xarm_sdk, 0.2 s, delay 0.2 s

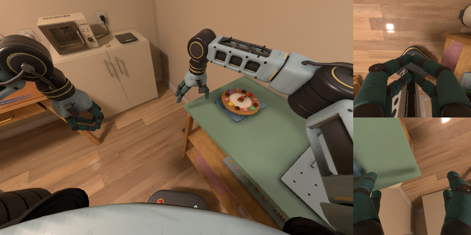R 536 -19 89, 11 3 -99, -29 96 0, 112, tips 19 -66 131, 19 66 131, -19 66 131, -19 -66 131. L 322 315 123, 0 -1 -100, 64 -77 1, 0, tips 18 5 130, 19 -8 131, -19 -7 130, -19 7 131. Base. Camera 125 8 455, 60 6 -80, 11 -99 0
right.set_servo_cartesian([536.0, -19.5, 88.5, 179.9, 6.5, -163.3])
right.set_gripper_position(850)
right.move_thumb(18.6, -66.1, 130.7)
right.move_index(18.6, 66.2, 131.3)
right.move_middle(-18.6, 66.0, 131.2)
right.move_ring(-18.6, -66.1, 131.1)
left.set_servo_cartesian([322.0, 314.7, 122.6, 179.6, 0.1, 39.8])
left.set_gripper_position(0)
left.move_thumb(18.3, 5.1, 130.1)
left.move_index(18.6, -8.0, 130.6)
left.move_middle(-18.6, -6.7, 130.2)
left.move_ring(-18.6, 6.6, 130.6)
base.move(0.0, 0.0, 0.0)

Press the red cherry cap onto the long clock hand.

right.set_servo_cartesian([536.7, -19.1, 88.0, 179.9, 6.4, -163.3])
right.move_thumb(18.6, -66.1, 130.6)
right.move_index(18.6, 66.1, 131.3)
right.move_middle(-18.6, 65.9, 131.3)
right.move_ring(-18.6, -66.0, 131.2)
left.set_servo_cartesian([322.7, 315.0, 122.1, 179.6, 0.2, 39.8])
left.move_thumb(18.3, 3.6, 129.5)
left.move_index(18.6, -4.3, 129.0)
left.move_middle(-18.6, -3.0, 128.5)
left.move_ring(-18.6, 3.4, 129.4)
base.move(-14.6, -21.3, 4.1)
